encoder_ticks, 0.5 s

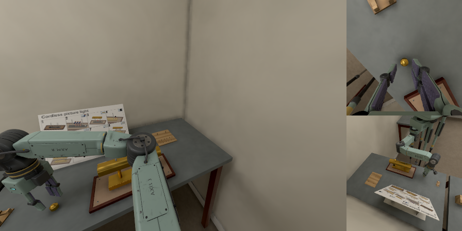R joints -18 101 -81 89 -79 99 21, 471 487 64, 0 0 -100, 100 -4 0, 37. Torso joints 614. Base. Camera 248 7 518, 91 7 -41, 8 -100 0
1847,3195,1129,3065,1145,3178,2289,37,614,0,0,2048

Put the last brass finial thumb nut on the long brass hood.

1853,3171,1105,3082,1123,3151,2294,37,614,0,0,2048
